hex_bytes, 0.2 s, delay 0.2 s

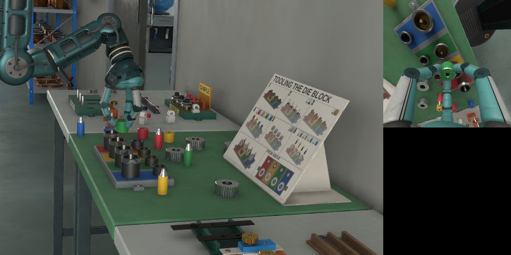R -157 364 1575, 0 100 1, -74 -1 67, 27, tips 0 -21 152, 20 11 152, -19 11 152. Base. Camera 1296, 1 23 97, 100 -6 0

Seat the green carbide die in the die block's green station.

8217D7868800800800E9F80080080080080080080080D7F6800800800
